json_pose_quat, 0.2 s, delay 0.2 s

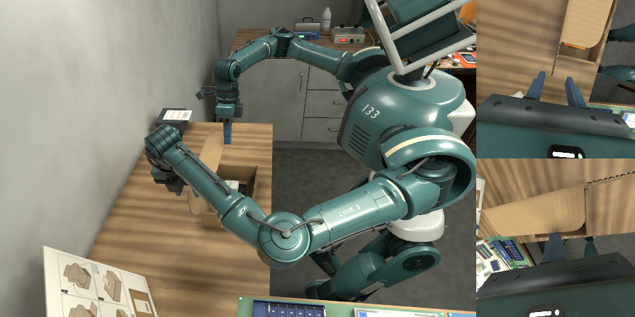R 475 -60 232, 2 25 -97, -5 -97 -26, 0. L 556 151 222, -4 -27 -96, -100 7 2, 40. Base. Camera 357 690 798, 9 -76 -65, -100 -8 -4
{"right": {"position": [0.475, -0.060, 0.232], "rotation": [0.129, -0.991, 0.026, -0.007], "gripper": 0.000}, "left": {"position": [0.556, 0.151, 0.222], "rotation": [0.108, 0.676, -0.724, 0.085], "gripper": 0.040}, "base": [0.000, 0.000, 0.000]}

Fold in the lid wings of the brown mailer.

{"right": {"position": [0.486, -0.068, 0.280], "rotation": [0.128, -0.992, -0.001, -0.012]}, "left": {"position": [0.556, 0.150, 0.222]}}
